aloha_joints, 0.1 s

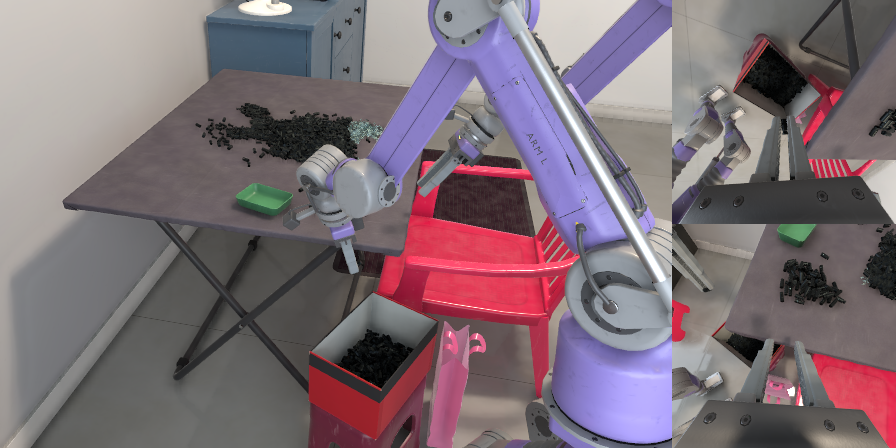R joints -2 31 137 33 62 116, 506 -47 737, 33 49 -81, 81 -58 -2, 30. L joints 10 37 143 22 81 -125, 434 188 664, 6 -33 -94, 93 -33 18, 9. Torso joints 240. Camera -298 734 1328, 70 -48 -53, -55 -83 3
[0.182, 0.646, 2.497, 0.380, 1.413, -2.184, 0.11, -0.026, 0.537, 2.398, 0.576, 1.075, 2.029, 0.38, 0.240]

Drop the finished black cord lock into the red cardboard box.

[0.182, 0.642, 2.489, 0.381, 1.405, -2.186, 0.00, -0.026, 0.535, 2.391, 0.579, 1.067, 2.023, 0.38, 0.236]
